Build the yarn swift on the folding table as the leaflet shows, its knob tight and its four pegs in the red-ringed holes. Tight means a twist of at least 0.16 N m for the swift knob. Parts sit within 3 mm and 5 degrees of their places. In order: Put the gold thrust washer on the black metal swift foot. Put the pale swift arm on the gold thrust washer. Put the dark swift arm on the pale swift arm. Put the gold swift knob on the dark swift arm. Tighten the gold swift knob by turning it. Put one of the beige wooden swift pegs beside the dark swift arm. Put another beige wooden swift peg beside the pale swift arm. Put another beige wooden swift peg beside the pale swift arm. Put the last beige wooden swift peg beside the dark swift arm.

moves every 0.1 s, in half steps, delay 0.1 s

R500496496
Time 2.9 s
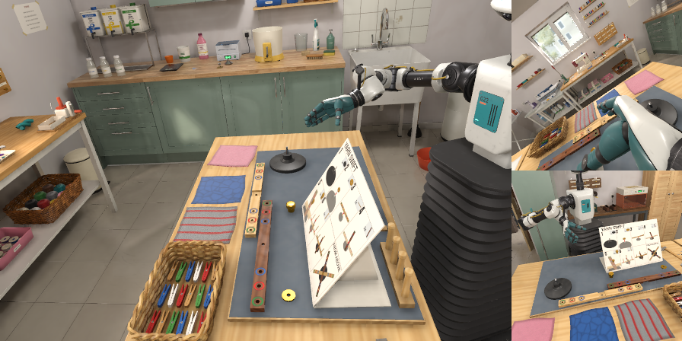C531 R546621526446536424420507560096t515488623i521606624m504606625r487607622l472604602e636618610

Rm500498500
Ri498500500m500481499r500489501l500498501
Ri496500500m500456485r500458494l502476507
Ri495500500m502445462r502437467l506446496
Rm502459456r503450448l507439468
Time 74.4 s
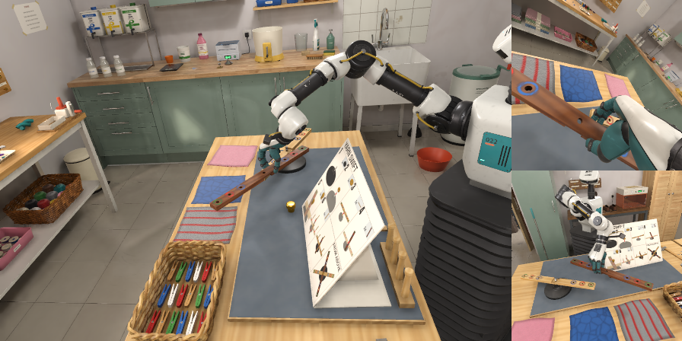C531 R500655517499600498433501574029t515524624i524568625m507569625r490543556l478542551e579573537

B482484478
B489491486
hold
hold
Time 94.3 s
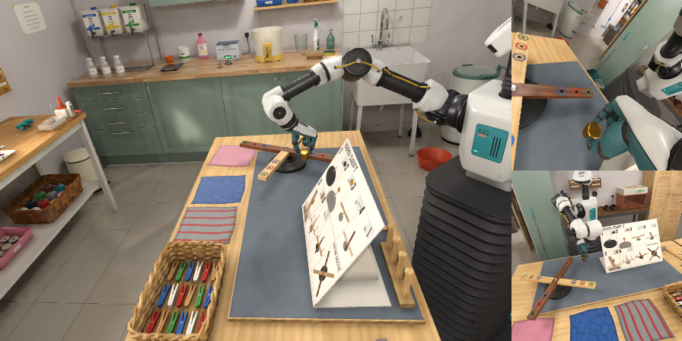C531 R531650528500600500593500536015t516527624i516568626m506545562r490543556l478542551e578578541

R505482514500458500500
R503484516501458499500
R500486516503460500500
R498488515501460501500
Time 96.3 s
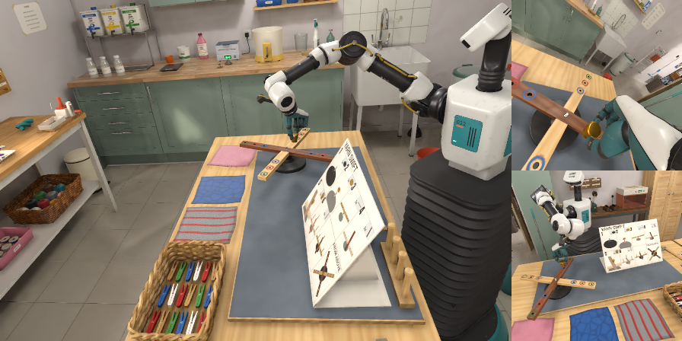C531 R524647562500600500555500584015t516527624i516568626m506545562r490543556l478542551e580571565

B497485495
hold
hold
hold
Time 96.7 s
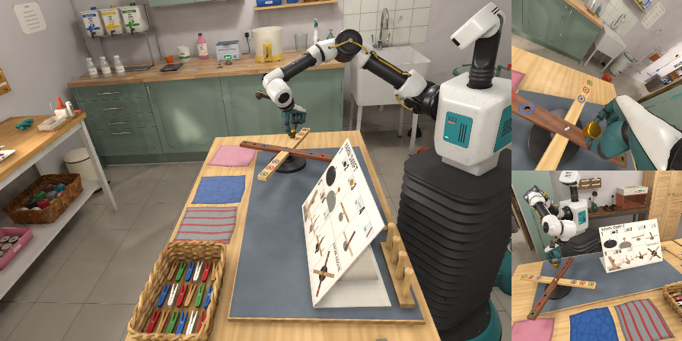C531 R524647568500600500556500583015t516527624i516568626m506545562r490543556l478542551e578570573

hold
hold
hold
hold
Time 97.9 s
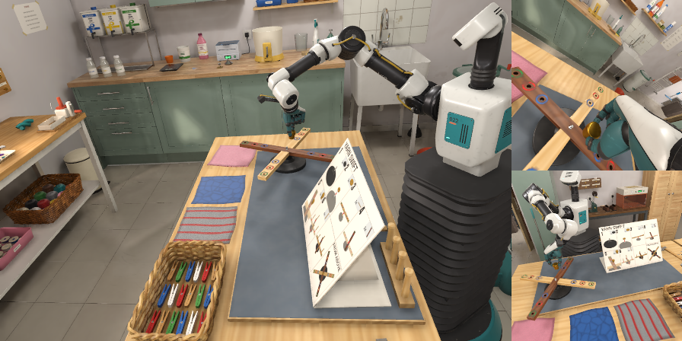C531 R523648569500600500526500597015t516527624i516568626m506545562r490543556l478542551e582568576

R499502504500460500500
R497502506501460499500
R497502506501460499500
R497504506500462500500
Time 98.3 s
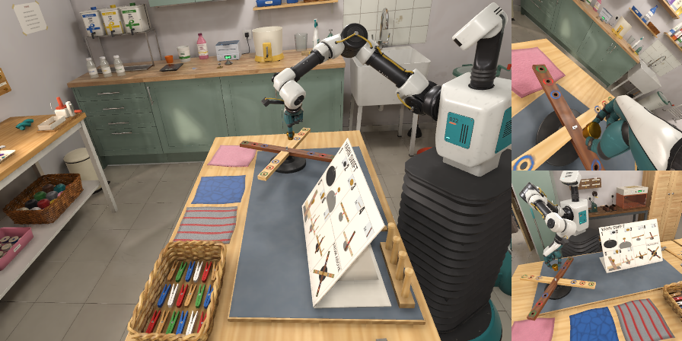C531 R522649570501600501502499600015t516527624i516568626m506545562r490543556l478542551e584567579

R496504504501462501500
R497504506501460501500
R497504506500460500500
R497506506500460500500
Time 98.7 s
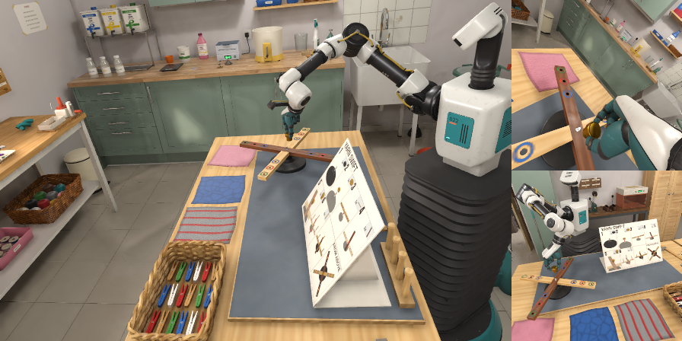C531 R520651572501600501471499596015t516527624i516568626m506545562r490543556l478542551e588568586

R494508506500462500500
R493510507501462501500
R494512508501466501500
R496514507500472500500
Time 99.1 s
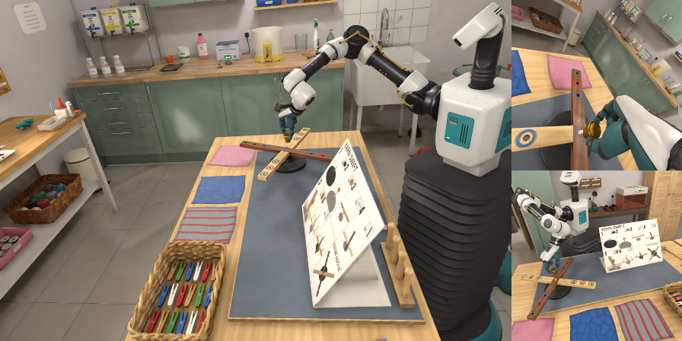C531 R519654573501600502450499587015t516527624i516568626m506545562r490543556l478542551e590572592

R496514507500478500500
R499508504
hold
R503496497
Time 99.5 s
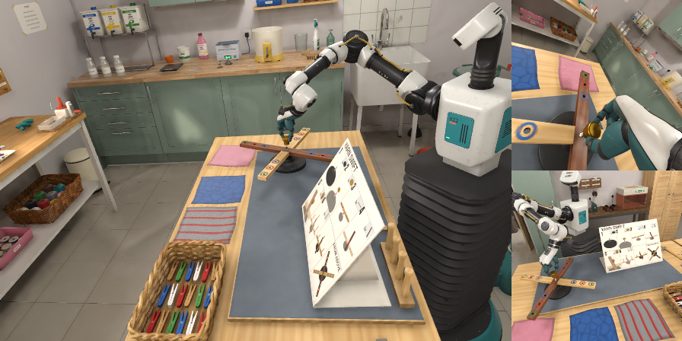C531 R518657575501600502440499580015t516527624i516568626m506545562r490543556l478542551e591577599

hold
hold
R503498500500498500500
R503502500499498501500
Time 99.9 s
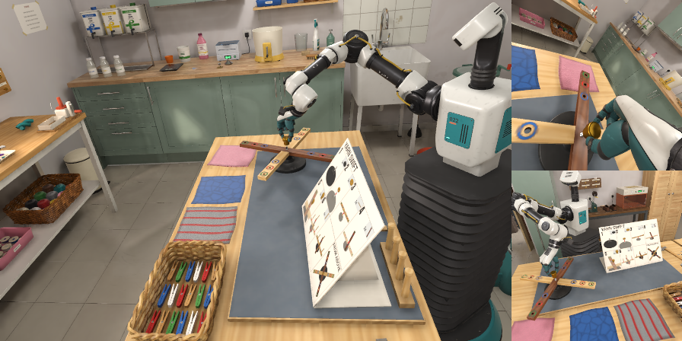C531 R518657574501600502439499580015t516527624i516568626m506545562r490543556l478542551e591577599

R504506499
R504508499
R504508499
R501508499499500499500
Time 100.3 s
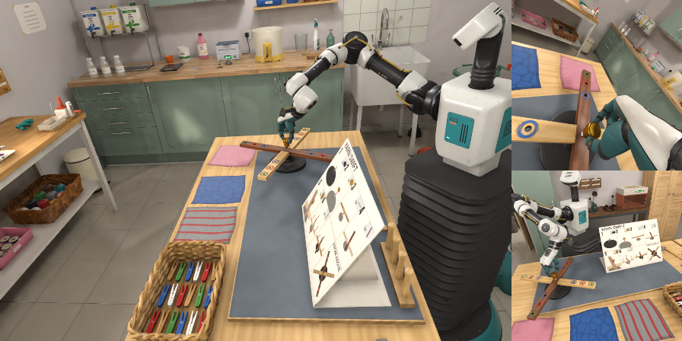C531 R518659574500600501439499579015t516527624i516568626m506545562r490543556l478542551e591578599

R501506499
R501506499
R504504499
R504502499
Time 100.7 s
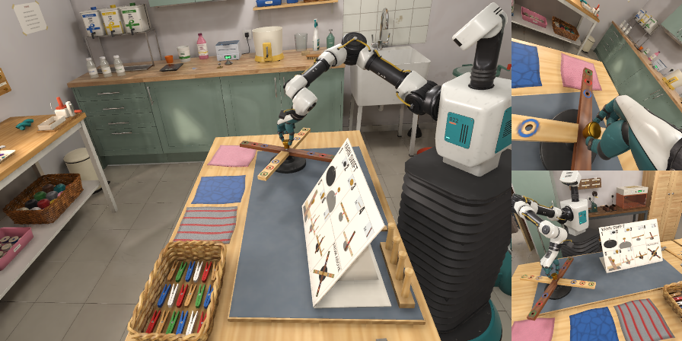C531 R518661574501600500439500579015t516527624i516568626m506545562r490543556l478542551e590579599

R504500499
hold
hold
R503498500500524500500
R503498500500550500500
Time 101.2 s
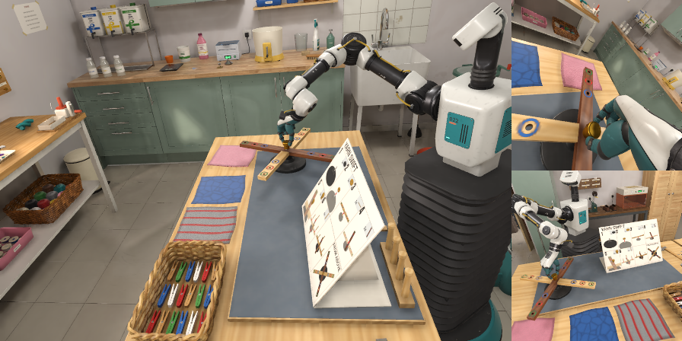C531 R518662574501600500440500580015t516527624i516568626m506545562r490543556l478542551e589578597

R504498499501582501500
R504498499501606501500
R503498500500620500500
R503498500500622500500
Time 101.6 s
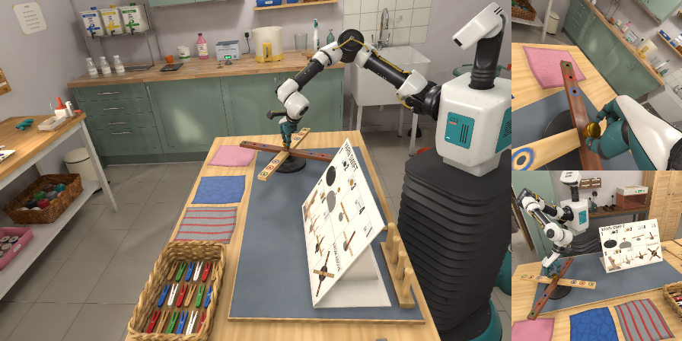C531 R518662574500600501484499599015t516526624i516567626m506545562r490543556l478542551e582573583

R503498500500622500500
R504498499500622500500
R504498499500622500500
R506498500500622500500
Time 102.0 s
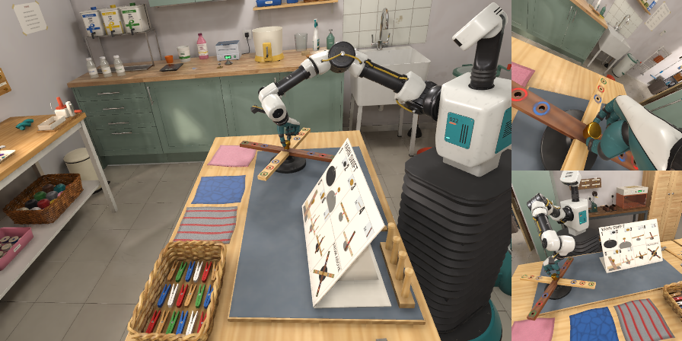C531 R518662574500600501562499578015t515526624i516567626m506545562r490543556l478542551e572581571

R506498500500624500500
R506498500500624500500
R506498500499622501500
R506498500499618501500t502516496i501484496
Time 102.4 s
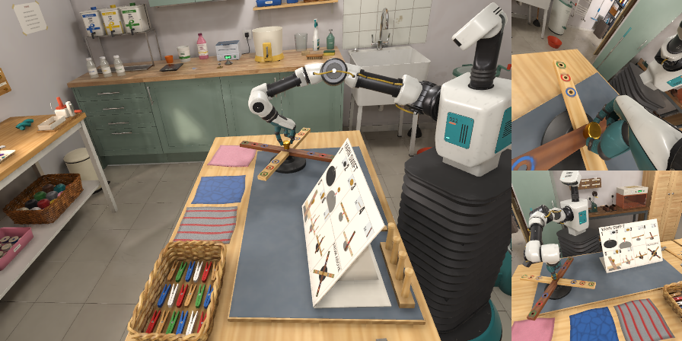C531 R518662574501600501600499506015t515526624i516567626m506545562r490543556l478542551e567594573

R506498500500598500500t500505499i500495499
R504498499500570500500t500499500i500501500
R504498499500520500500t501497500i501503500
R504498499499470501500t501496500i501505500
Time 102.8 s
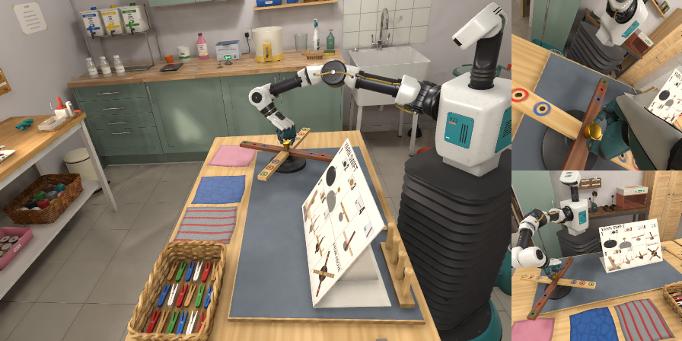C531 R518662574501600501581499441018t514524625i516569626m506545562r490543556l478542551e570597583

R504498499499422501500t501495500i500506500m500499505r500498504l500499502
R504496499500394500500t500497500i499503500m500498507r500499504l501498505
R504496499500382500500m500499508r500498507l500499504
R504494499500378500500m500500506
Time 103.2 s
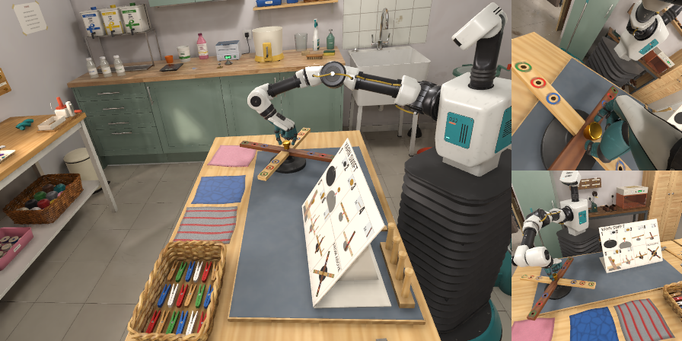C531 R517662574500600500598500481024t515520625i516574626m506544567r490541559l478540553e567596576

R506494500500378500500m500500505r500500503l500500502
R506494500501376499500r500500502
R503494500501376499500t500501500r500500502
R501494499500376500500r500500502l500500502
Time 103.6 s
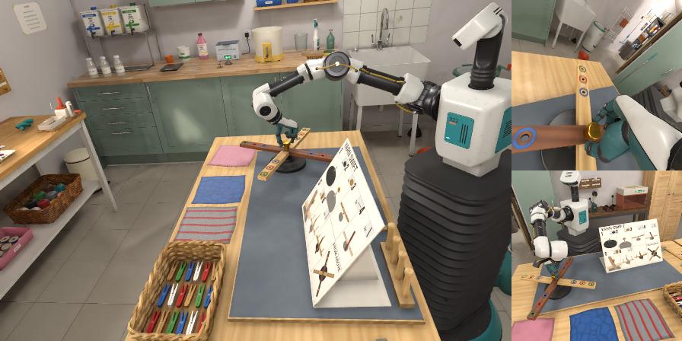C531 R518662574501600500574499567024t515520625i516574626m506543574r490541564l478540557e571582571

R503494500500378500500r500500502
R504496499500380500500
R504496499500380500500l501500501
R504496499500382500500t500506500i499494500l501499501
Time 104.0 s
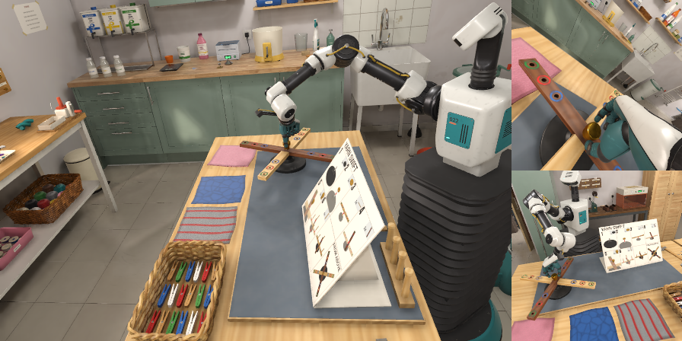C531 R518662574501600500510500599023t515520625i516574626m506543574r490541566l478540559e578574578

R503496500500400500500
R501496499501430501500t500505500i500494500
R501496499501482501500t500500499i501493500
R501496496501534501500t500507498i501491498r500500499l500500499
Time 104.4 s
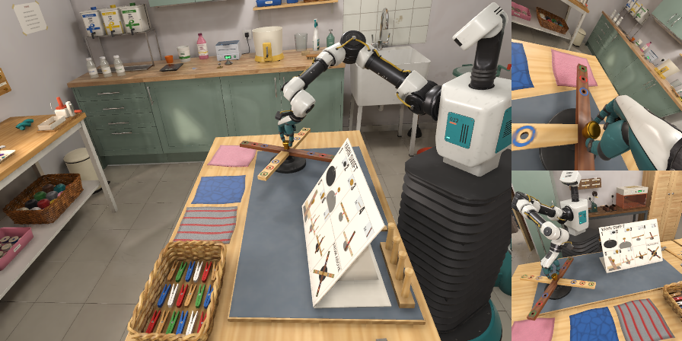C531 R518662575501600500445500584017t515524625i515569626m506543574r490540566l479539560e588577596

R501498496500578500500t501515496i502485495m500500497r500500497l500500498
R501498496500606500500t502522494i503480493l501500497
R500496497500620500500m500500497r500500497l501501497
R501496499501622501500t504520495m500500497r500500497
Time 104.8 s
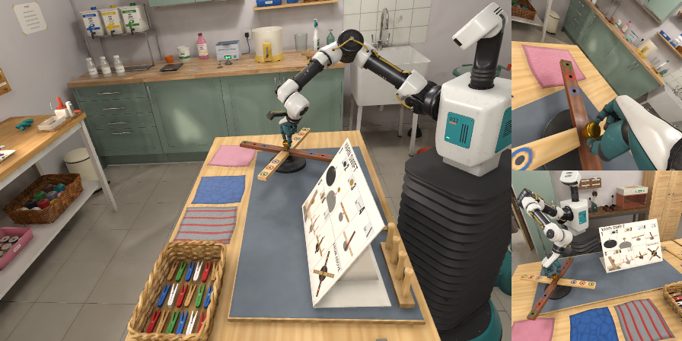C531 R518662574501600501494499600014t513526624i516567625m506544571r490540564l479539557e578574578

R501496499501622501500m500500497r500500497l501500498
R501496499501622501500t506520495m500500497r500500497l500500498
R501496501499624501500
R501496501499622501500m500500497r500501497l500500498
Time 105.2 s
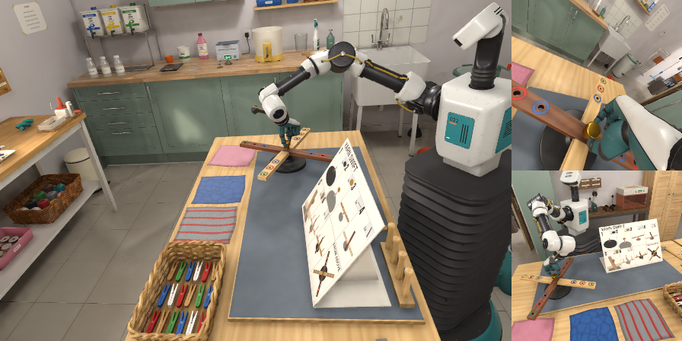C531 R518662574501600501562499578014t513526624i516567625m507544568r490540561l479540555e571581571

R503496503499624501500
R503496503501622501500m500500497r500501497l500501498
R503496503501624501500
R504496504500620500500t504515496i501485496
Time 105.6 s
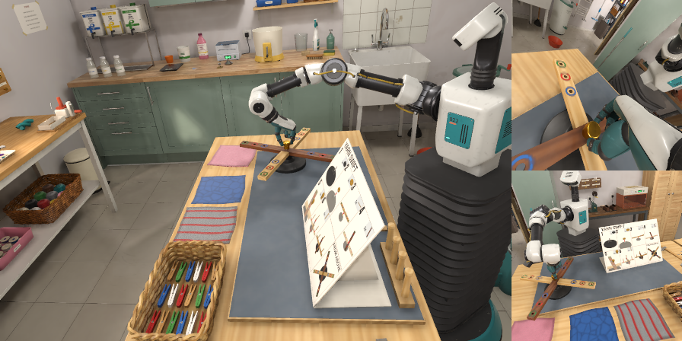C531 R518662574501600501600499507014t514526624i516567625m507544565r490541558l479540553e567594573

R504496504499602501500t501505499i500495499m500500501r500500501l500499501
R506496503499570501500t500499500i501501500l500499501
R507496501499520501500t500497500i501503500
R507496501500470500500t501495500i501504500
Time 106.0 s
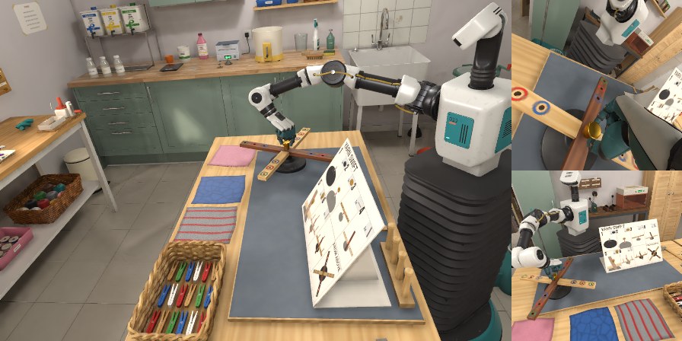C531 R517662574501600501582500443016t512525624i515569626m507544565r490541558l478540552e570597583

R506496500500422500500t502495500i500505500m500500504r500499504l500500503
R503498497500394500500t502497500i500503500m500500506
R503496497499382499500i499501500m500500506l501500502
R506496500499378499500m500500505r500500502l501500502
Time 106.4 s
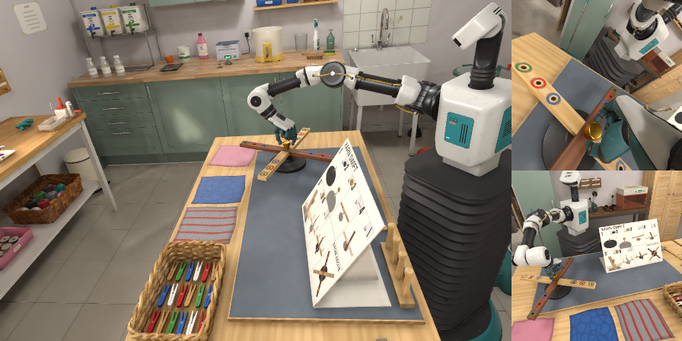C531 R517662574500600501598500481023t514520624i516574626m507543569r490540561l478540555e567596576

R507494501500376500500r500500502
R506494500500378500500l500500502
R503494500500378500500r500500502l500500502
R503494500501378499500r500500502
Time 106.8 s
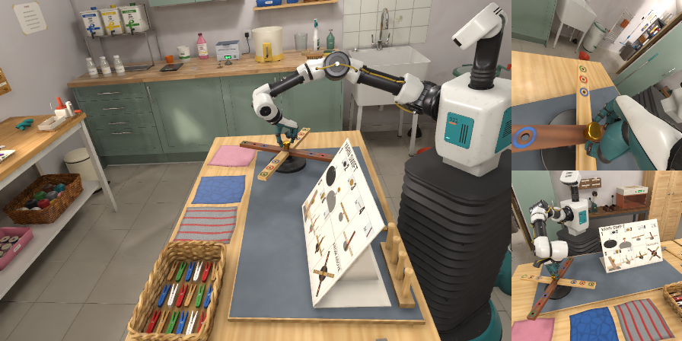C531 R518662574500600500580500559024t515520624i515574626m507543573r490540563l479540557e569585571

R503494500500378500500m500500501r500500502l500500502
R503496500500378500500
R504496499500378500500
R504496499500382500500t500505500i500493499
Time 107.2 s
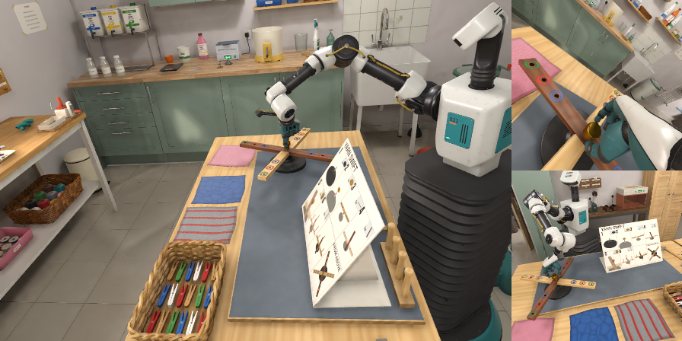C531 R518662574501600500510500600024t515520624i515574626m507543574r490540566l478539559e578574578

R503496497500402500500
R501496499500430500500i500494500
R501496499501482501500t500504500i500501500
R503498497501534501500t501500500i500499500
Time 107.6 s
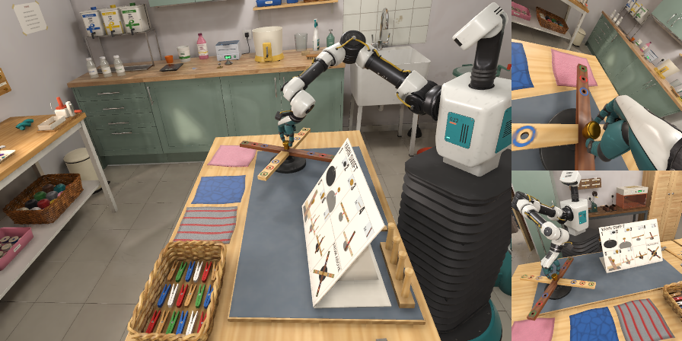C531 R518662575501600500443500582017t515524624i515569626m507543574r490540566l478539559e588577596

R501498496501578501500t500507498i501492498m500500499r500500499l501500499
R500496497501606501500t501515496i502484496m500500497r500500497l501500497
R500496497500620500500t502519495i503481494
R501496499500624500500m500500497r500500497
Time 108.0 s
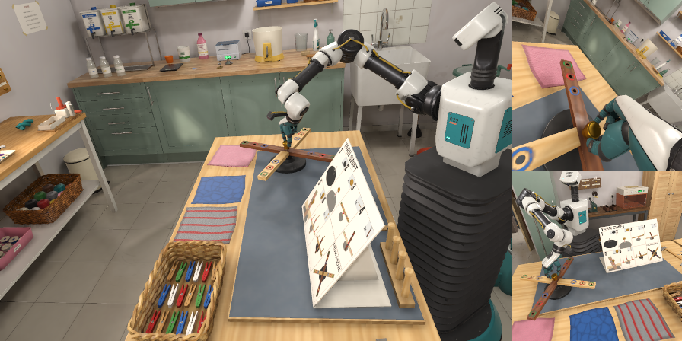C531 R518662574500600501483499599015t514526624i515568625m507543573r490540565l479540558e581573583

R501496499499622501500t504519495i503481494m500500497r500500497l500500498
R501496501500622503500t505519495m500500497l500500498
R501496501501622501500m500500497r500500497l500500498
R501496501500622500500m500500497r500500497l500501498
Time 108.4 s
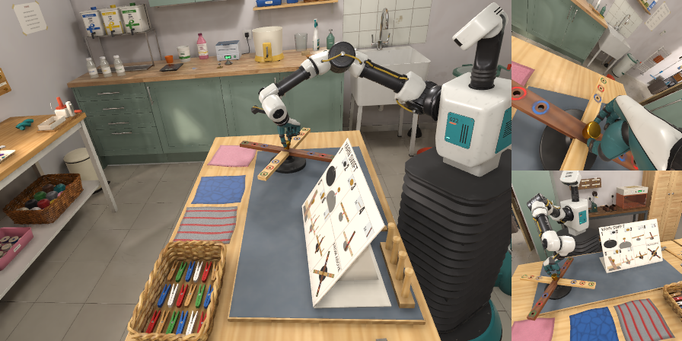C531 R518662574500600501562499578014t513526624i516567625m507543569r491540561l479540555e571581571

R501496501499624501500
R503496503499622501500t505519495m500500497r499501498l500501498
R504496504499624501500
R504496504500620500500t504514496i502486496r500501499
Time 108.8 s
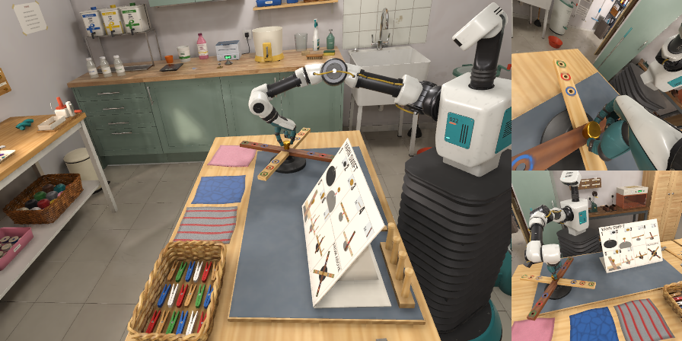C531 R518662574501600501600499507014t514526624i516567625m507544566r490540558l479541553e567594573

R506496503500602500500t501505499i500495499m500500501r501500500
R506496503500576500500t500499500i500501500m500500502r501499501l500500501
R506496503499542501500t500497500i500503500r500499501
R506496500499518501500t501497500i500504500
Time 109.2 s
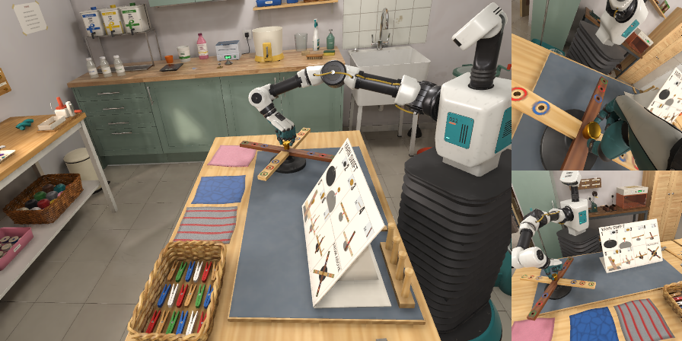C531 R517662574501600501582499442016t512525624i515568625m507543566r491541558l478541552e570597583

hold
R504496499t501498500i500501500m500500501r500500501l500499501
Rt501498500i500501500m500500504r500500502l501498503
R506496500500486500500m500500506r499501504
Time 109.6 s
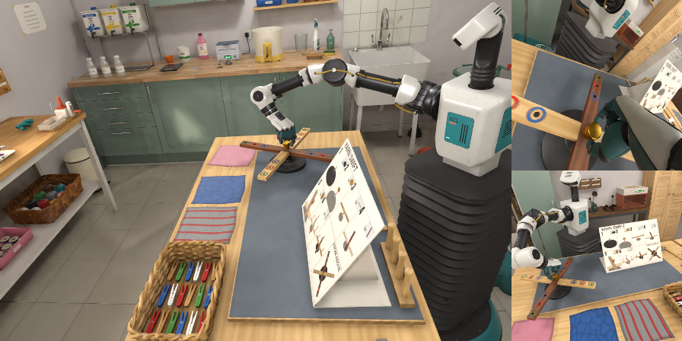C531 R517662574501600500577500436021t513522624i515572625m507544567r491540559l478541553e571597585

R506496500500464500500t501499500r499500504l501499503
R504496499500434500500m499500504r500500504l500500502
R503496497500406500500r500500502l500500502
R504496496500388500500r500500502l500500502
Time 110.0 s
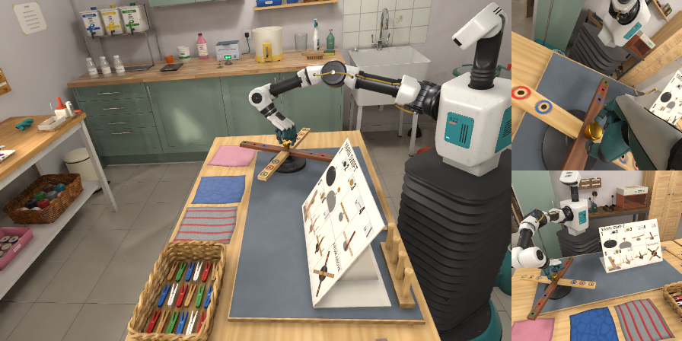C531 R517662574501600500593500463022t515521624i515573625m506543573r490540564l479539557e568597578

R506496497500380500500r500500502
R506496500499380499500
R504494501499378499500l500500501
R504494501500378500500
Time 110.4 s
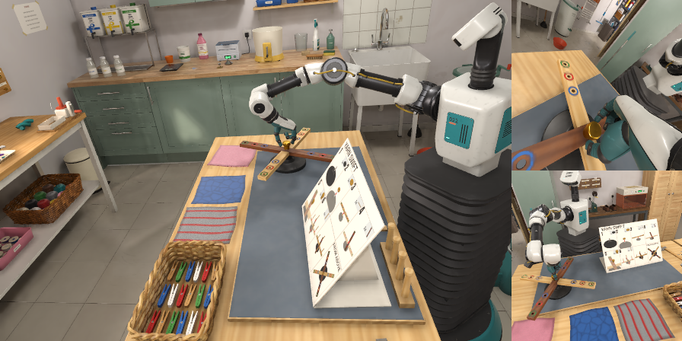C531 R518663574501600500595500532022t515521624i515573625m506543574r490540566l479539559e568591572

R504494499500376500500
R504496499500378500500
R501496499500378500500
R503496500499380501500
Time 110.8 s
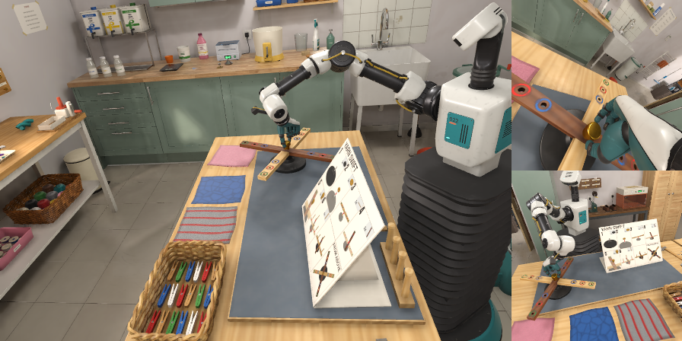C531 R518662574502600500530500595022t515521624i515573625m506543574r490540566l478539560e576575576

R504496499499378501500
R504496499500392500500t501504500i500496500
R503496497500414500500
Rt500504500
